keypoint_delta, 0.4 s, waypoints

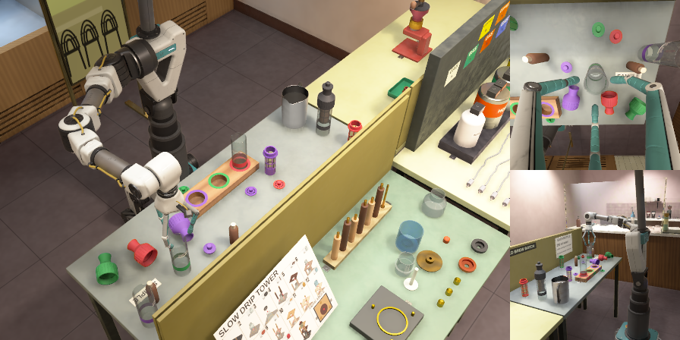R -255 1354 994, 0 100 0, -96 0 -29, 71, tips 0 -42 200, 36 21 199, -36 21 199. Base. Camera 1546, -1 73 68, 100 1 0

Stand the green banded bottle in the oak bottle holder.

R500535497505500500496500498t500500500i500500500m500500500
